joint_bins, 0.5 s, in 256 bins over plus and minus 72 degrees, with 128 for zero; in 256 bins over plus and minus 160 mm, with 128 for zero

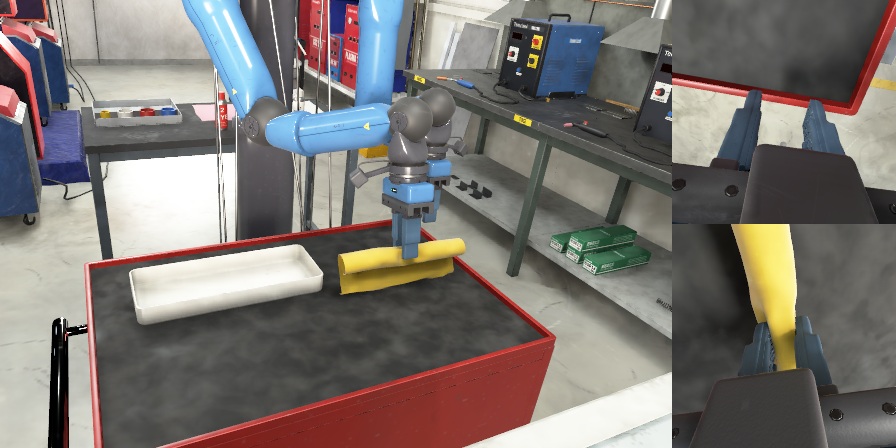R joints -31 28 82 -6 -100 -59, 567 47 1040, 20 -1 -98, 98 -2 20, 21. L joints -5 -5 122 0 -113 -87, 404 190 1017, 8 0 -100, -100 2 -8, 38. Torso joints 826. Base. Camera 1248 -419 1485, -81 39 -45, 40 91 7

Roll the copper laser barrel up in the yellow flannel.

126 121 124 142 118 133 29 128 128 128 128 128 128 103 128 128 128 128
